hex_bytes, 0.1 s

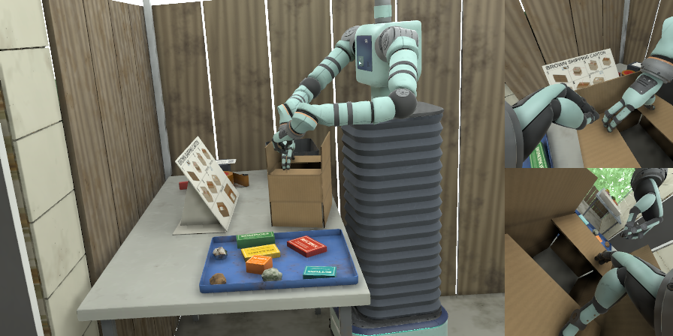R 99 474 1821, 0 100 0, -24 0 -97, 81, tips 12 -28 92, 18 106 93, 4 108 93. L 79 393 1719, 14 79 60, 97 1 -24, 0, tips 11 -40 102, 17 -36 103, 4 -39 104. Base. Camera 660, -2 25 97, 100 8 0

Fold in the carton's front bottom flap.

80080080080080080000080083B81B8007D880E8027E380789488E74E8407DF82CFFF7EC86283C80D7B882A7F77DD817800800800
